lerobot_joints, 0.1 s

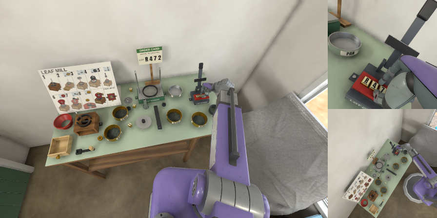R joints 14 78 83 -148 53 141, 679 -49 65, -5 18 -98, 96 27 0, 0, tips 17 32 120, 16 62 122, 6 34 80, -8 30 72, -17 31 64. Torso joints 694. Base. Camera 25 176 841, 55 4 -83, 7 -100 0
{"j1.pos": 13.5, "j2.pos": 78.2, "j3.pos": 83.1, "j4.pos": -148.1, "j5.pos": 52.9, "j6.pos": 140.9, "grip.pos": 0, "thumb_x.pos": 16.9, "thumb_y.pos": 32.2, "thumb_z.pos": 120.2, "index_x.pos": 15.9, "index_y.pos": 61.5, "index_z.pos": 121.9, "middle_x.pos": 6.4, "middle_y.pos": 33.8, "middle_z.pos": 79.7, "ring_x.pos": -8.3, "ring_y.pos": 29.7, "ring_z.pos": 71.8, "little_x.pos": -17.4, "little_y.pos": 31.1, "little_z.pos": 64.1, "t1.pos": 694.0, "forward.pos": 0.0, "left.pos": 0.0, "turn_left.pos": 0.0}

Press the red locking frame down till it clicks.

{"j1.pos": 13.6, "j2.pos": 78.3, "j3.pos": 82.2, "j4.pos": -147.8, "j5.pos": 52.8, "j6.pos": 140.8, "grip.pos": 0, "thumb_x.pos": 15.8, "thumb_y.pos": 35.3, "thumb_z.pos": 120.2, "index_x.pos": 15.9, "index_y.pos": 59.5, "index_z.pos": 121.9, "middle_x.pos": 6.4, "middle_y.pos": 33.8, "middle_z.pos": 79.3, "ring_x.pos": -8.4, "ring_y.pos": 29.9, "ring_z.pos": 70.4, "little_x.pos": -16.9, "little_y.pos": 31.2, "little_z.pos": 64.9, "t1.pos": 694.1, "forward.pos": -0.2, "left.pos": 0.0, "turn_left.pos": 0.0}
